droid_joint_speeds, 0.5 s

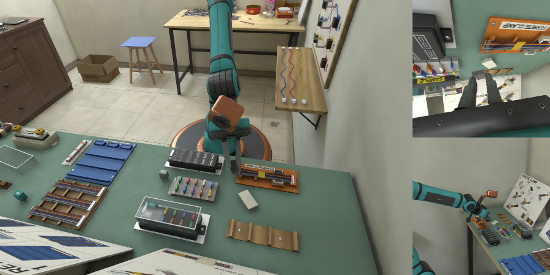R joints 5 -24 138 17 20 -21, 543 -19 74, 74 4 -67, -5 100 0, 19. Camera 984 -106 560, -75 2 -66, 7 100 -4

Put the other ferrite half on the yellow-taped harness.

[-0.25, 0.01, 0.01, -0.99, -0.03, 1.24, 1.00]
